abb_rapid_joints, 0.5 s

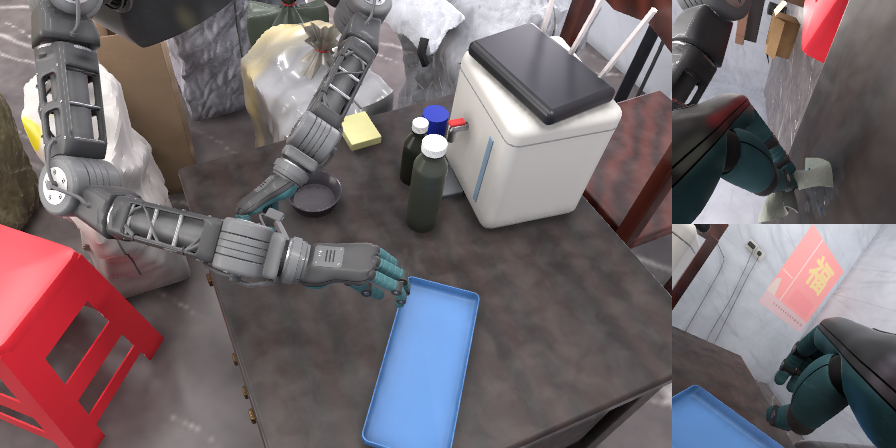R joints 40 38 -23 78 79 -35 -34, 741 -277 151, 54 31 -78, 67 40 62, 24, tips 15 28 124, 21 66 125, 4 67 125, -12 67 122. L joints 65 -2 -86 70 96 -31 -84, 480 -288 38, 43 -48 -76, 59 79 -16, 0, tips 11 -38 125, 17 -50 125, 5 -50 126, -13 -47 122. Torso joints 30. Base. Camera 960 -677 879, -38 49 -79, 79 62 0
T_ROB_R: MoveAbsJ [39.6,37.6,-23.4,78.1,79.1,-35.5,-34.2], vmax, fine, tool0;
T_ROB_R: g_MoveTo 23.6;
T_ROB_R: Set_thumb [15.1,27.8,124.4];
T_ROB_R: Set_index [21.0,66.4,125.5];
T_ROB_R: Set_middle [4.0,66.6,125.3];
T_ROB_R: Set_ring [-12.4,67.0,121.8];
T_ROB_L: MoveAbsJ [65.1,-2.0,-86.5,70.1,96.5,-31.3,-83.8], vmax, fine, tool0;
T_ROB_L: g_MoveTo 0.0;
T_ROB_L: Set_thumb [10.7,-38.2,125.2];
T_ROB_L: Set_index [17.4,-50.1,125.3];
T_ROB_L: Set_middle [4.9,-50.1,126.3];
T_ROB_L: Set_ring [-12.5,-46.8,122.0];
Set_torso [29.9];
Set_base [0.0,0.0,0.0];

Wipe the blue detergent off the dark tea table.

T_ROB_R: Set_thumb [15.0,27.6,124.4];
T_ROB_R: Set_index [21.0,65.9,125.8];
T_ROB_R: Set_middle [4.1,66.3,124.5];
T_ROB_R: Set_ring [-12.5,67.3,121.8];
T_ROB_L: MoveAbsJ [62.7,-3.5,-87.3,68.5,95.2,-29.9,-84.7], vmax, fine, tool0;
T_ROB_L: g_MoveTo 0.1;
T_ROB_L: Set_thumb [17.3,-64.3,115.2];
T_ROB_L: Set_index [19.0,-34.5,118.6];
T_ROB_L: Set_middle [5.0,-41.4,121.7];
T_ROB_L: Set_ring [-12.5,-47.5,122.0];
